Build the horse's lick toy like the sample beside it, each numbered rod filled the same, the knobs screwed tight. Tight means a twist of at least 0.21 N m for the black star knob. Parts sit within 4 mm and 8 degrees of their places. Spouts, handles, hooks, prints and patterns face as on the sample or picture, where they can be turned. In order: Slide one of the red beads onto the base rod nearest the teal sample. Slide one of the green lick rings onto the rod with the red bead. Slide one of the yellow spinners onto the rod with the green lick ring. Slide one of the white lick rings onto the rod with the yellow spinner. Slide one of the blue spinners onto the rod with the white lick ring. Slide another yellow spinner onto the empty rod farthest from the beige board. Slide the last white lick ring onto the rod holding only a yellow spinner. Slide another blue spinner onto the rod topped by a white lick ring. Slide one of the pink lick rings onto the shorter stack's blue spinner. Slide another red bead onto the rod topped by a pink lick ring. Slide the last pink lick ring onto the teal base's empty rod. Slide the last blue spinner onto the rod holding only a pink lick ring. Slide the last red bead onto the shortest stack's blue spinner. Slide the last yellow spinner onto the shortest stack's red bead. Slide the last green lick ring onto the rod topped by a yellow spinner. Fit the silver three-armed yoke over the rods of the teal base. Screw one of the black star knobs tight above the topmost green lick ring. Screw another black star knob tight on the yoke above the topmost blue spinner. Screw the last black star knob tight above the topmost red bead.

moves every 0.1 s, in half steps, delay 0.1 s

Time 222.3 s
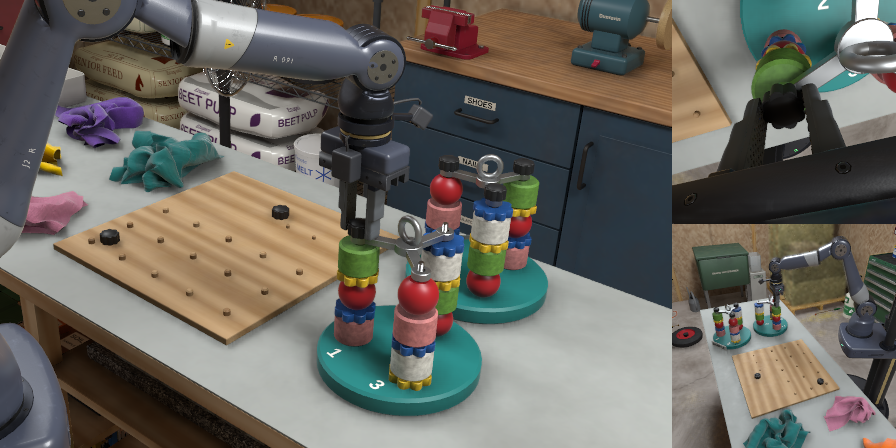C527 R516632503500600500573500431031e441547470

hold
hold
R501500498500546500500
R501500498500592500500
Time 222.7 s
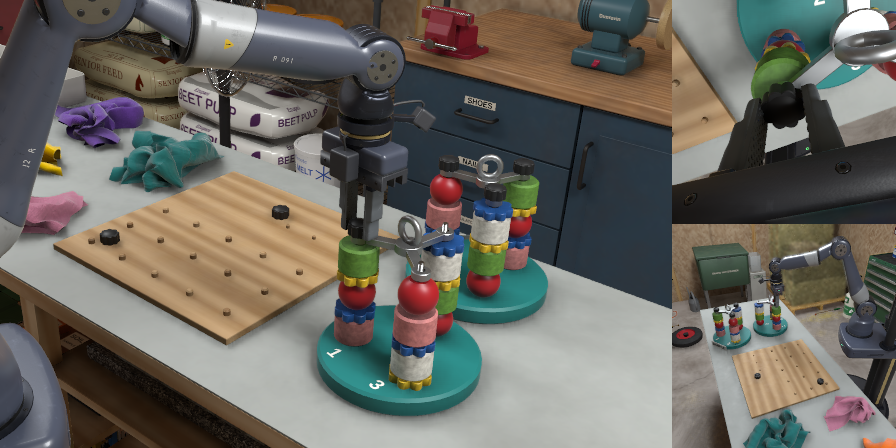C527 R515632502500600500569500428030e441547470

R501500498500608500500
R499498497500500500500
hold
hold
